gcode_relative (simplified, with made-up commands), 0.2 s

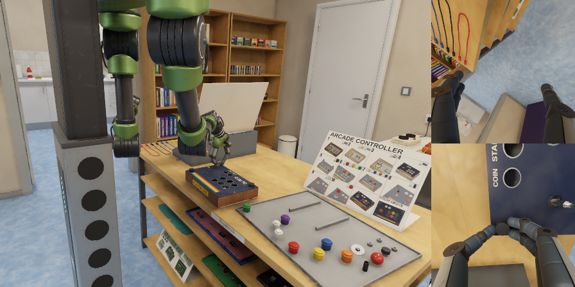R 524 193 876, -2 -1 -100, -100 -3 2, 19, tips 0 -21 144, 12 16 146, -12 16 145. L 165 595 941, 16 53 -83, -85 -36 -39, 126, tips 0 75 145, 12 -74 147, -12 -74 147. Base. Camera -236 -837 1366, 55 78 -29, 82 -57 4

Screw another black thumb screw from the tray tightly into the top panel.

T1 G91 G1 X0.4 Y1.3 Z0.5 A-0.2 B-0.2 C17.1 S18.7
T1 M100 (thumb) 0.0 -1.4 1.5
